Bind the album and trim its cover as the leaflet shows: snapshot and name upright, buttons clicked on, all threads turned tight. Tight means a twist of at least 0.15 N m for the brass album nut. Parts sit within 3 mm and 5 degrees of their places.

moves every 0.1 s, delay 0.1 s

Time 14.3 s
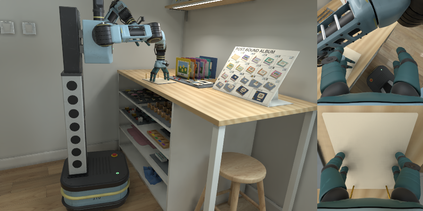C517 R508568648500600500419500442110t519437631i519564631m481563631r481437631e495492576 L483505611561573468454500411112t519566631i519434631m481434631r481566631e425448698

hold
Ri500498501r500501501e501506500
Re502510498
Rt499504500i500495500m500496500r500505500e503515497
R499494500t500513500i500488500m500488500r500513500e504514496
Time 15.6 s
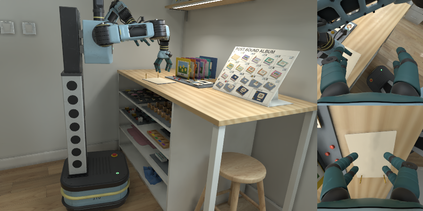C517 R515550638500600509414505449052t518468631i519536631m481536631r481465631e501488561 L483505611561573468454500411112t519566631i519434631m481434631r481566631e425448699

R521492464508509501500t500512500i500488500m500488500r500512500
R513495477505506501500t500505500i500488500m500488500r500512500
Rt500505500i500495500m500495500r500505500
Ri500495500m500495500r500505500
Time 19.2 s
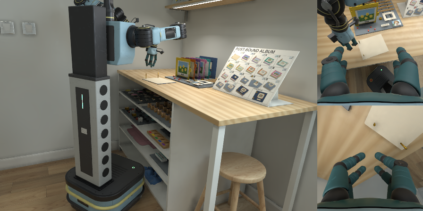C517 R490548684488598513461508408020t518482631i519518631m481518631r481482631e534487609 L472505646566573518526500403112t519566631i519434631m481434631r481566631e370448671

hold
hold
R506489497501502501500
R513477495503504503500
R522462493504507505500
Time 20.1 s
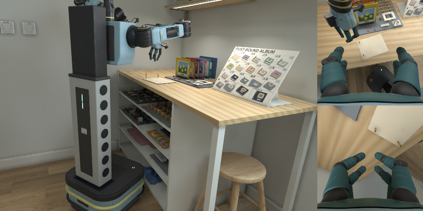C517 R499534681483596521452510413020t518482631i519518631m481518631r481482631e540484600 L472505646566573518526500403112t519566631i519434631m481434631r481566631e370448671

R561472482509515511500
R565484481509515512500
R567492480510516512500
R569497480510516511500
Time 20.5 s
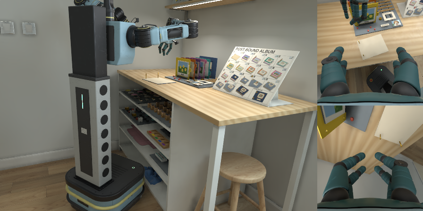C517 R520523676475590535436512424020t518482631i519518631m481518631r481482631e550486580 L473505645566573518526500403112t519566631i519434631m481434631r481566631e370448671

R569499480510516511500
R569500480510516511500e507512458
R569500480510516511500
R569501480509516511500
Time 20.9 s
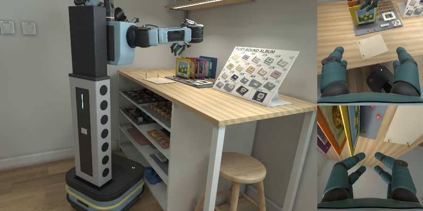C517 R539522670471583548424511436020t518482631i519518631m481518631r481482631e552490568 L473505645566573518526500403112t519566631i519434631m481434631r481566631e370448671

R568502480509516511500
R568504481510515511500
R567509481509515510500
R565516481509514509500
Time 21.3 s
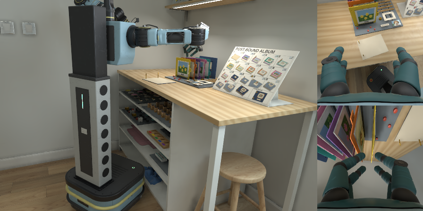C517 R561523664471573562413506451020t518482631i519518631m481518631r481482631e553494559 L473505645566573518526500403112t519566631i519434631m481434631r481566631e371448671

R560524483508512508500
R547534489509509507500
R532541497511507506500
R517541502511504505500
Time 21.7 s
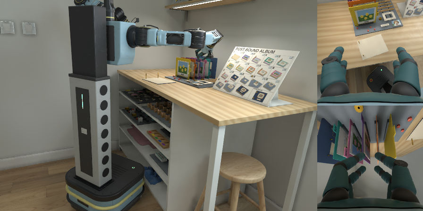C517 R582531659472562573407500464020t518482631i519518631m481518631r481482631e553500557 L473505645566573518526500403112t519566631i519434631m481434631r481566631e371448671

R506535505510503504500
R500523505
hold
hold
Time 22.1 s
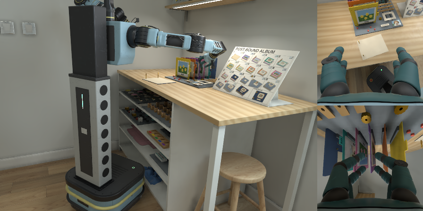C517 R585541661472553580406500467020t518482631i519518631m481518631r481482631e552504557 L473505645566573518526500403112t519566631i519434631m481434631r481566631e371448671

hold
hold
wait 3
R497498500
hold
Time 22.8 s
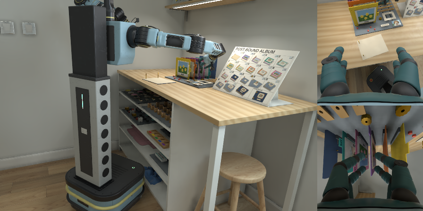C517 R585542661472553580405500468020t518482631i519518631m481518631r481482631e552504557 L473505645566573518526500403112t519566631i519434631m481434631r481566631e371448671

hold
hold
hold
R497500503504499501500
R496501505508499503500
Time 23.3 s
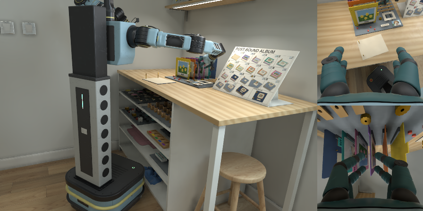C517 R585542661472552581405500467020t518482631i519518631m481518631r481482631e552504557 L473505645566573518526500403112t519566631i519434631m481434631r481566631e371448671

R494502509514499505500
R493502511518500506500
R492503513520500507500
R492504513521500508500
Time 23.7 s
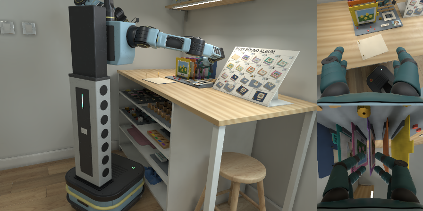C517 R583542664469539587406500466020t518482631i519518631m481518631r481482631e552507558 L473505645566573518526500403112t519566631i519434631m481434631r481566631e371448671

R492504513521500508500
R492503512520500507500
R493503510518500506500
R494502509514500505500e495514513
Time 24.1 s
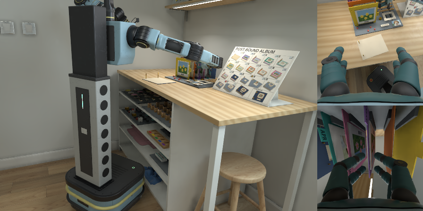C517 R582543668466514593406500466017t518482631i519516630m481518631r481482631e550516562 L473505645566573518526500403112t519566631i519434631m481434631r481566631e371448671

R493501507509501503500
Ri500504501
R494499504i500506501
hold
